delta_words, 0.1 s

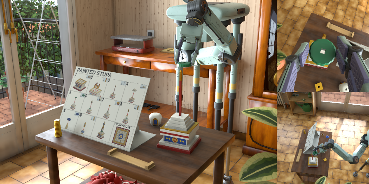R 178 261 1289, -27 75 -61, -95 -11 29, 51. Base. Camera 606, -1 29 96, 100 2 0

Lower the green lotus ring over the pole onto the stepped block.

R left 10 near 21 close 10 B500500500
